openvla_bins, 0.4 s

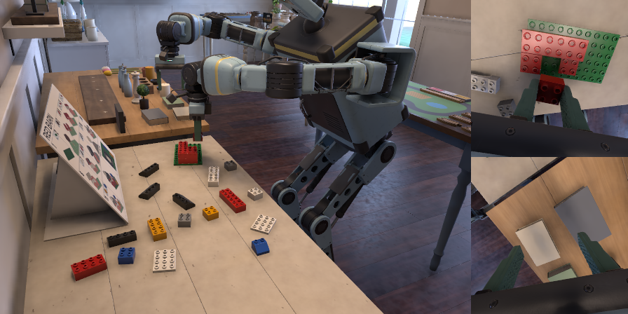R -249 -273 1412, -3 90 43, -99 2 -12, 77. L -126 -74 1218, -3 90 44, -4 -44 90, 30. Base. Camera 561, 3 -90 -44

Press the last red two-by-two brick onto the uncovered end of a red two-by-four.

128 128 128 128 128 128 180 117 129 151 129 120 124 1 128 128 128
